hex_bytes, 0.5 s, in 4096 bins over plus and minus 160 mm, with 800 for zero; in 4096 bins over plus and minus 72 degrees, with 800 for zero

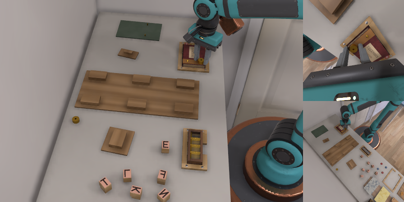R 198 866 1015, 0 100 0, -81 0 59, 29. Camera 906, 2 73 68, 100 -2 0

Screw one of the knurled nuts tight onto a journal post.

7FD80580080580217EBC7
